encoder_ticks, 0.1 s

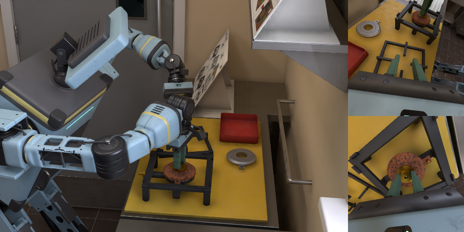R joints 121 0 -83 77 -89 97 81, 493 72 102, 0 1 -100, -5 -100 -1, 27. L joints 74 112 -54 126 -33 43 -67, 385 363 129, 40 -67 -62, -86 -52 1, 34. Torso joints 387. Base. Camera 1033 -1342 1057, -33 83 -46, 93 37 1
3428,2046,1106,2928,1041,3153,2967,27,2887,3317,1428,3485,1670,2536,1283,34,387,0,0,2048

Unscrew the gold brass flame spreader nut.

3426,2049,1109,2933,1038,3153,2643,0,2887,3318,1429,3486,1669,2536,1284,34,387,0,0,2048
